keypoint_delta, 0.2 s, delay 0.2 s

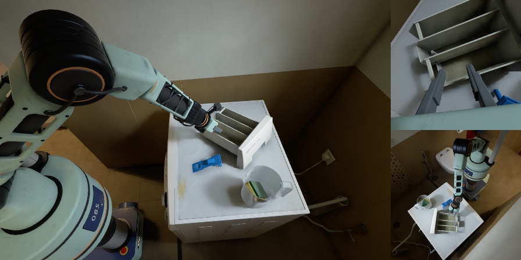R 81 644 479, 51 82 28, 63 -13 -77, 40. Camera 733, -2 81 59, 100 2 0

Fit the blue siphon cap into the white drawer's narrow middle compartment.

R485482439510504499495509439
